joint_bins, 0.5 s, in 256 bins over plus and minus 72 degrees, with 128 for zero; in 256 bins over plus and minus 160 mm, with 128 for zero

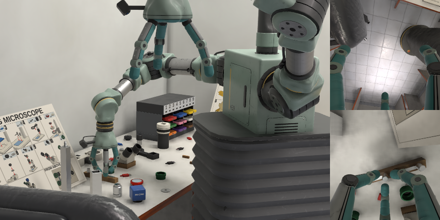R joints 89 62 -114 103 -118 77 -66, 446 -378 35, 0 0 -100, -5 -100 0, 25, tips 0 -20 147, 18 10 146, -18 10 146. L joints 151 50 -126 76 -119 149 -131, 426 420 506, -1 0 -100, 0 -100 0, 142, tips 0 82 147, 71 -41 147, -71 -41 147. Torso joints 334. Base. Camera 672 1397 638, -24 -95 -21, -97 24 2

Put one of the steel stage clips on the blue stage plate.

128 128 127 128 128 128 128 17 128 134 128 124 126 128 132 126 128 128 128 128 128 128 128 128 255 128 128 128 128 128 128 128 128 128 128 128 128 128
